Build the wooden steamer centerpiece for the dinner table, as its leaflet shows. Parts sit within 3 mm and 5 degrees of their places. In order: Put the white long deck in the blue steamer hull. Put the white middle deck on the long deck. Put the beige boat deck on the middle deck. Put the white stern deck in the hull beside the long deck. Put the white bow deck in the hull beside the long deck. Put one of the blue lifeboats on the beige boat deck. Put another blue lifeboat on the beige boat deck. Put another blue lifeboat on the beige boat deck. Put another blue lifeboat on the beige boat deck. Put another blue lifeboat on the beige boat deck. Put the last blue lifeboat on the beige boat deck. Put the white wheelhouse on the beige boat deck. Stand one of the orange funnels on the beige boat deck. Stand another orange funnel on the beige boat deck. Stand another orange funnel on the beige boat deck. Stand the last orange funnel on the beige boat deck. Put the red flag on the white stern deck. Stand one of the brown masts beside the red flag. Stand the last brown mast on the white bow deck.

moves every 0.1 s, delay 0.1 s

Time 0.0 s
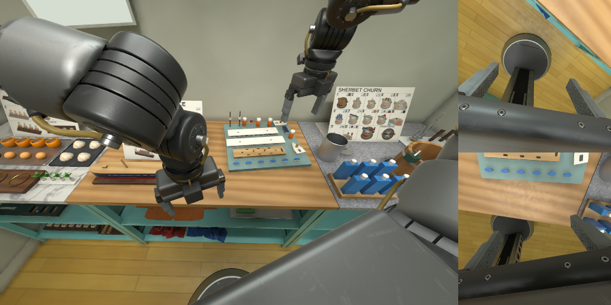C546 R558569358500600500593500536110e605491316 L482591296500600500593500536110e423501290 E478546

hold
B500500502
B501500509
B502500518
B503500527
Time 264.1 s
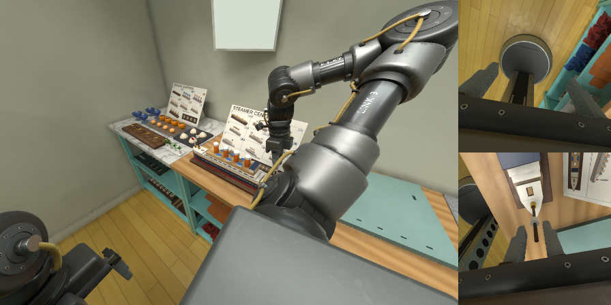C536 R548596364512599492559499581027e587502338 L444594265500600500546500589110e404505222 E437535

R500493500
R500495500
hold
hold
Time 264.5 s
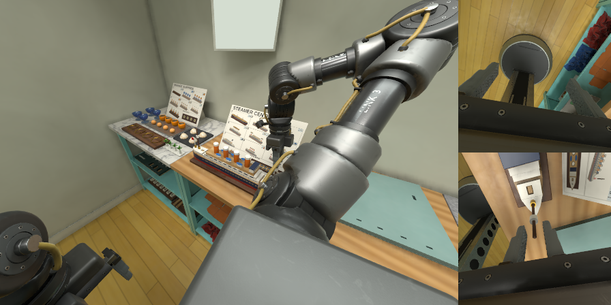C536 R549594364512599492559499581027e587500337 L444594265500600500546500589110e404505222 E437535

hold
R500493499
R500486499
R500481499
R499478498500500500513
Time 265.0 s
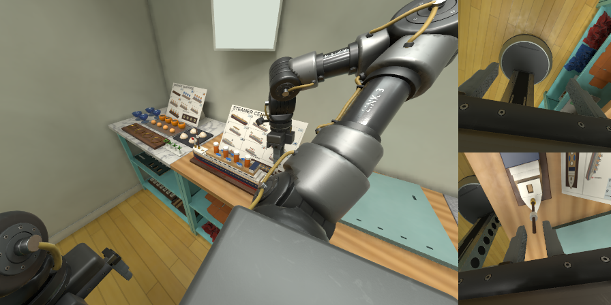C536 R548590364512599492559499581027e586499335 L444594265500600500546500589110e404505222 E437535

R498471492
R497464486
R496462481e497482472
R495465480e503492481
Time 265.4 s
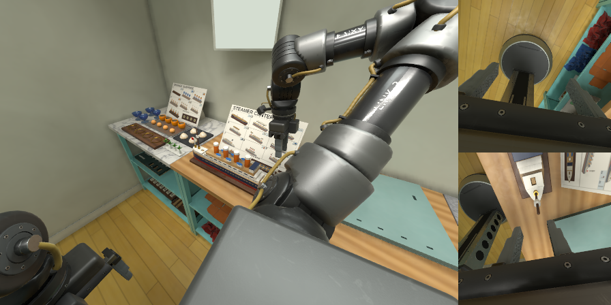C536 R548577360512599492559499581040e585492327 L444594265500600500546500589110e404505222 E437535

R496474484e506500490
R498483490e505502496
R499492496e502502500
hold
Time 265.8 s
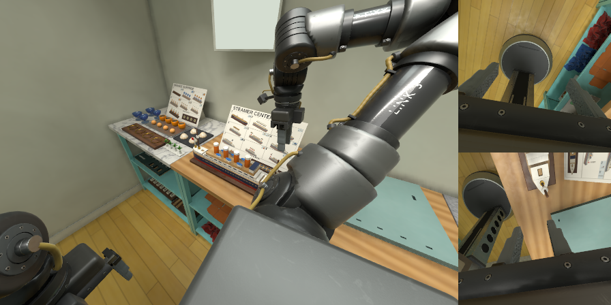C536 R546568354512599492559499581040e586490321 L444594265500600500546500589110e404505222 E437535

R500500499
hold
hold
hold
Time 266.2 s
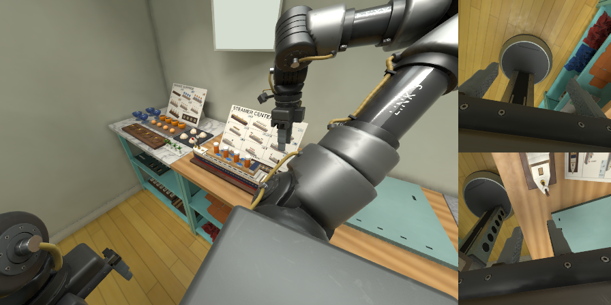C536 R546567354512599492559499581040e587491321 L444594265500600500546500589110e404505222 E437535

hold
hold
hold
hold
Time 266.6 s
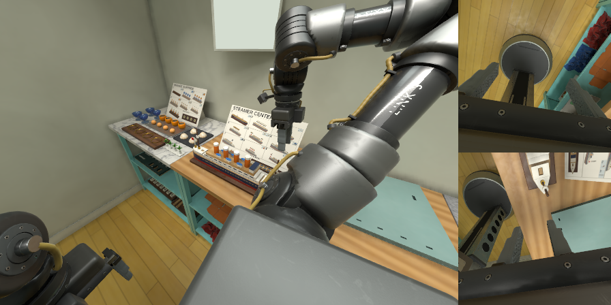C536 R546568354512599492559499581040e587491321 L444594265500600500546500589110e404505222 E437535

hold
hold
hold
hold
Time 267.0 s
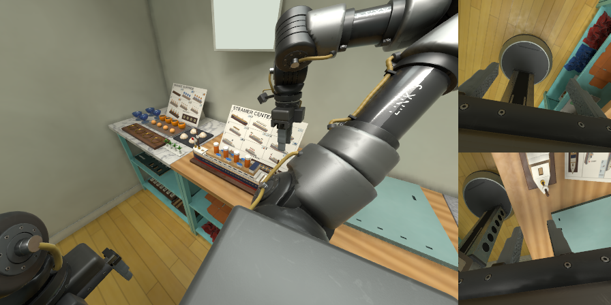C536 R546568354512599492559499581040e587491321 L444594265500600500546500589110e404505222 E437535

done
